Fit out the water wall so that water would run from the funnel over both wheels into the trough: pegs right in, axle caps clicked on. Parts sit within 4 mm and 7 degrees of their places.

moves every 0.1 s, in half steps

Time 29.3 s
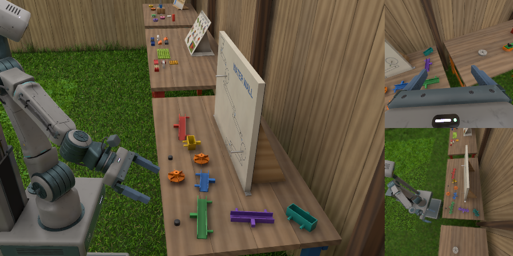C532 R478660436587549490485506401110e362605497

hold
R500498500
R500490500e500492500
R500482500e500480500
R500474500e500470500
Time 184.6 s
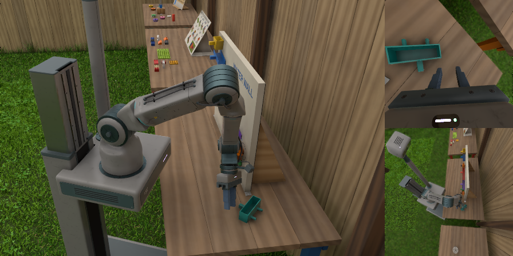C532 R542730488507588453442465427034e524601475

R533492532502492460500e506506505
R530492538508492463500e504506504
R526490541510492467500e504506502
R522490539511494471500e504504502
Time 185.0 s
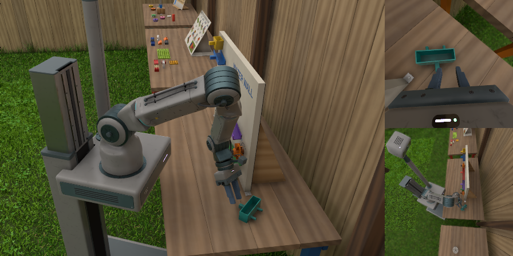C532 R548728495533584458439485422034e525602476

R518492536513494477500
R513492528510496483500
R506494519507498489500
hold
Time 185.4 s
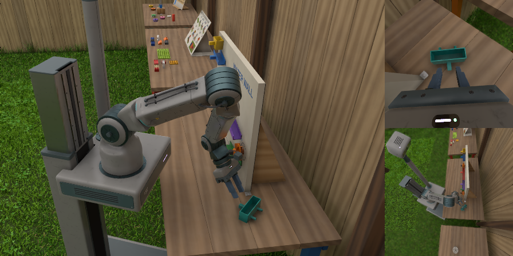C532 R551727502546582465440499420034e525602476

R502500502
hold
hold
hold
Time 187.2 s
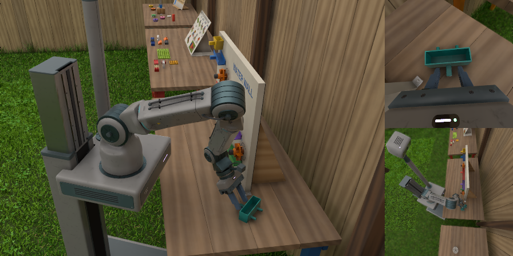C532 R555738498547582466442500419044e530613474

R504518496
R502508498
hold
hold
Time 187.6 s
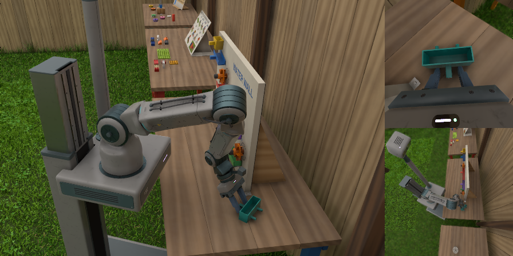C532 R555741497547582466442500419044e530615474

R500500500500500500460
R500500500500500500460
R500500500500500500460
R500500500500500500487
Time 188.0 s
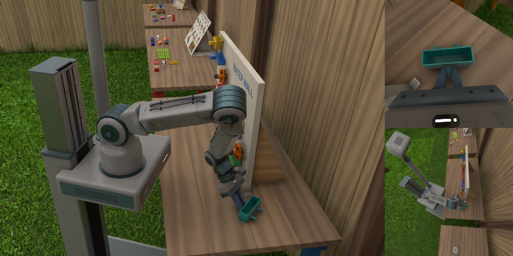C532 R555741497547582466442500419013e531615474

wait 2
R500496500
R500488500
R498470500
R498454500e481458494
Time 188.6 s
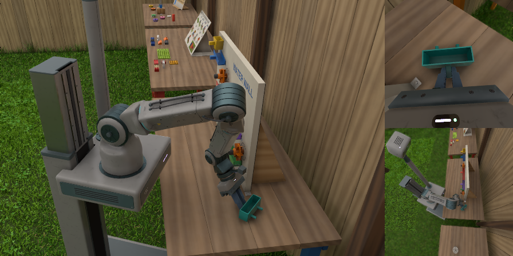C532 R555738497547582466442500419013e529612474

R494440503502500502500
R485440510504498504500
R465456524509494511500
R443482540514492522500
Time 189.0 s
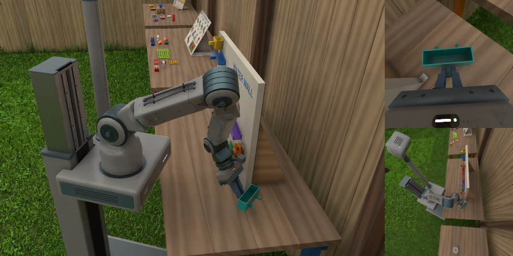C532 R552726500544585470443500418013e523600473

R422504554519490530500e486480496
R408518566520486534500e498498496
R409520572518482534500
R417518577517474530500
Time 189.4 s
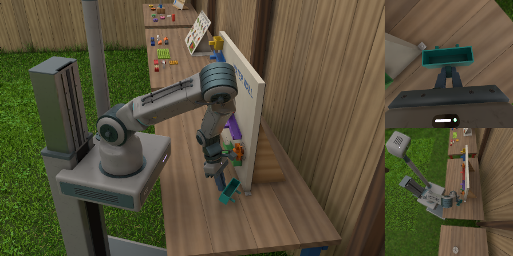C532 R534729513525596485452499412013e522598474

R432508585512462521500
R446500589505450513500
R457494594501440506500
R463490596500436502500e510500572
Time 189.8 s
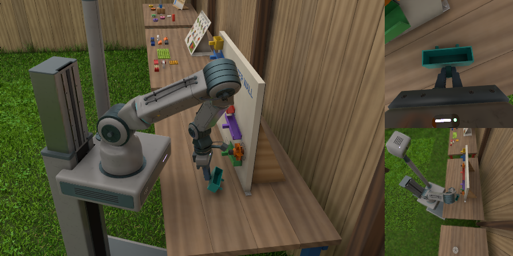C532 R521729532517599497485500401013e525598485

R467488597500436500500
R469490599500438498500
R475494600503450492500
R480502602506466485500
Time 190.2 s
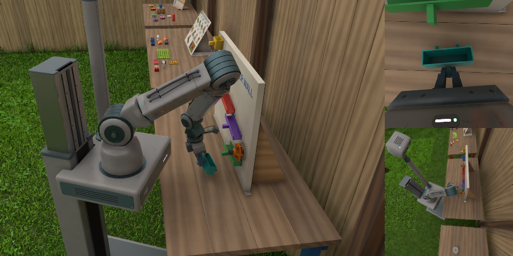C532 R515727550518598504525499403013e526599502

R492512606509488477500
R504520609512508469500e519570601
R510524608512520463500e512580612
R517526602512524461500e494578622
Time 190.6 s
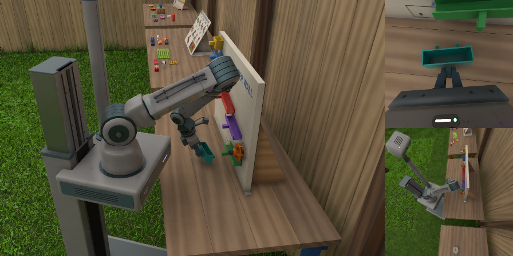C532 R514730573535593511530500405013e529612523

R529526586510522467500e487566601
R541524565505516476500e488552567
R548520540504510486500
R548516519
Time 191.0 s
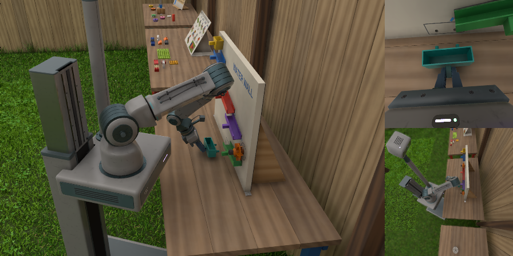C532 R522737590556583509516500401013e527623538

R535510508
R518504502500500498500
R506500501
hold
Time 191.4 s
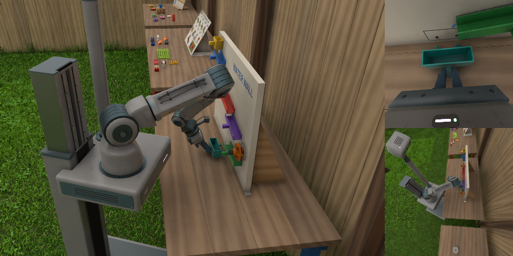C532 R527738591557582509516500401013e527624538

hold
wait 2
R502500500
R506500501
R516500502500502500500
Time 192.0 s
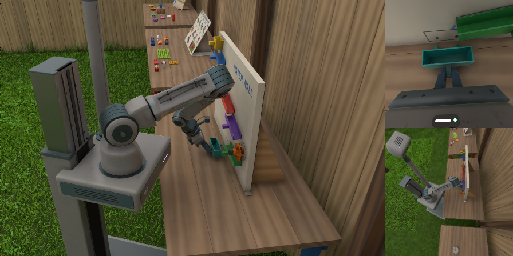C532 R528738592557582509516500401013e527624538

R524498503498504500500
R524498503
R522500502
R520500500
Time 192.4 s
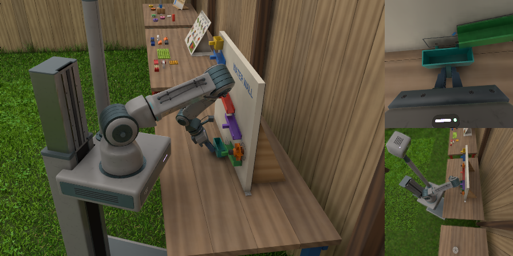C532 R533738592557582507514499401013e528623537

R518500502
R512498501
R506498501
R502498500
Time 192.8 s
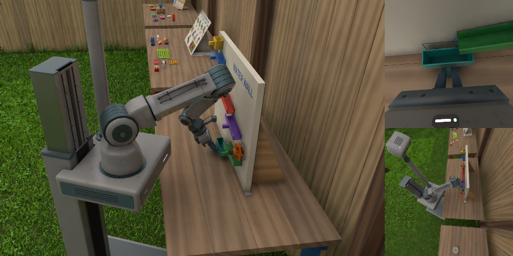C532 R535738592557582507514499401013e528623536

hold
hold
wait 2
R504500500
R508500501
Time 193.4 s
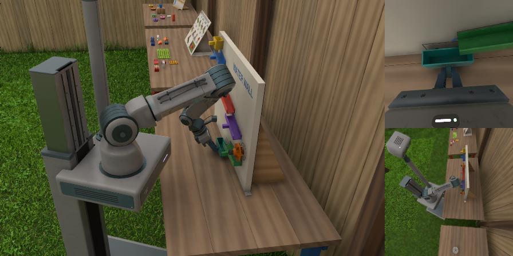C532 R536738593557582507514499401013e528623536

R514500502e505504492
R520498502
R518498502
R512498501
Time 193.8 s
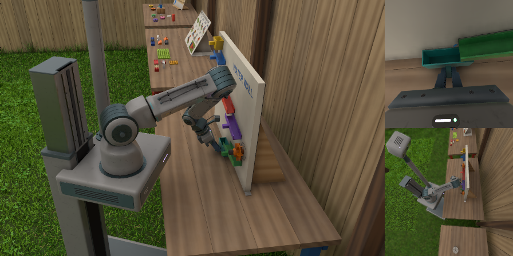C532 R539738593557582507514499401013e529623535

R506500501
R506500501500500500500
hold
hold
R506500501500500500523
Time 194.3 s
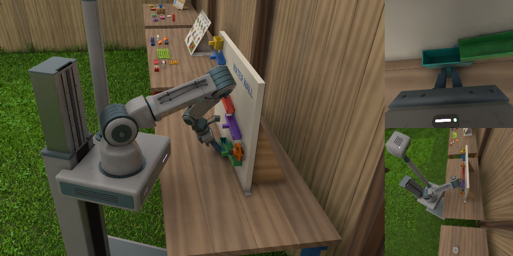C532 R539738593557582507514499401013e529623535

hold
hold
hold
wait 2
R500496498
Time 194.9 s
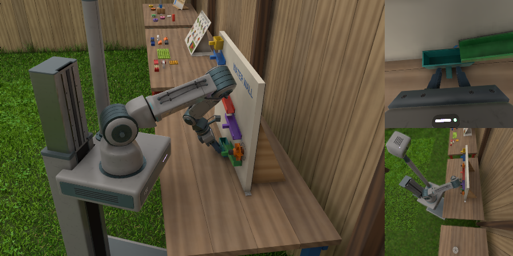C532 R540738593556582507514499401036e529623535

R494492497
R478484496
R462474494
R445464492
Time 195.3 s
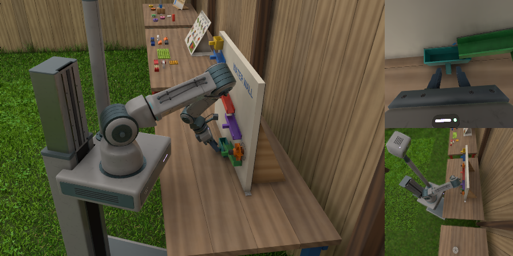C532 R537736593557582507514499401036e528620535

R431462490500500500534e487472509
R415466488e484480518
R409474488e481486528
R417482489500498500500e481492530
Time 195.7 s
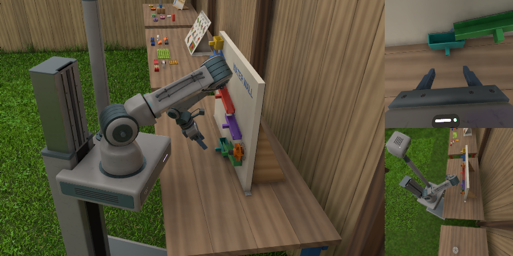C532 R519728590557582507514499401070e524615539

R431486488e485496525
R457492491
R476496497
R492500499500500500500
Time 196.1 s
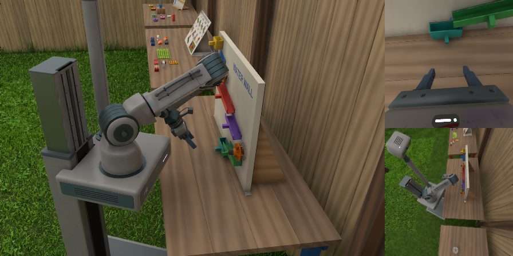C532 R508726589557582508515500401070e522615543

hold
hold
R500500500
hold
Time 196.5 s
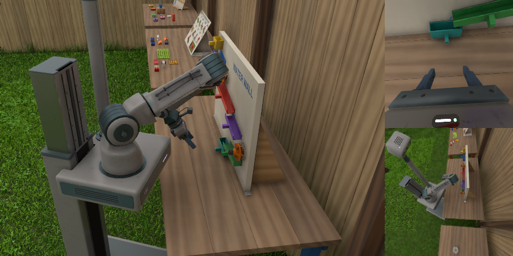C532 R508726588557582508515500401070e522615543

hold
hold
hold
hold
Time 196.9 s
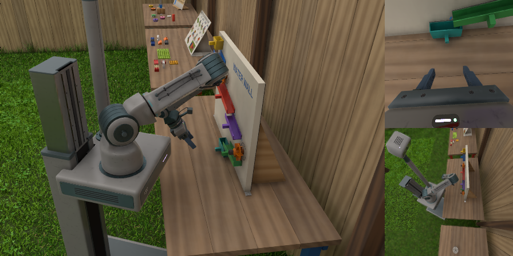C532 R508726588557582508515500401070e522615543

done
